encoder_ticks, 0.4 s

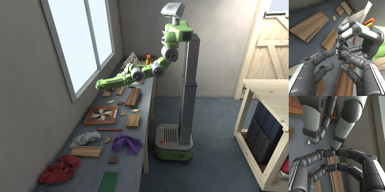R joints -32 -14 68 49 8 -62 50, 623 98 972, 72 30 -63, 68 -13 72, 0, tips 18 -10 130, 18 4 130, -18 5 131, -18 -6 131. L joints 16 36 35 14 107 -138 82, 602 144 977, -12 -84 -52, -72 -29 63, 12, tips 18 14 146, 18 -14 147, -18 -14 146, -18 14 147. Torso joints 740. Base. Camera 114 1541 1729, 12 -85 -51, -99 -11 -5
1689,1888,2825,2609,2134,1346,2617,0,18,-10,130,18,4,130,-18,5,131,-18,-6,131,2229,2460,2448,2207,3264,482,2986,12,18,14,146,18,-14,147,-18,-14,146,-18,14,147,740,0,0,2048

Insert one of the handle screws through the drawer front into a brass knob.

1689,1888,2825,2609,2134,1346,2617,0,18,-8,129,18,0,128,-18,-1,127,-18,-1,128,2230,2457,2451,2207,3264,481,2986,1,18,8,146,18,-9,147,-18,-9,146,-18,6,147,740,0,0,2048
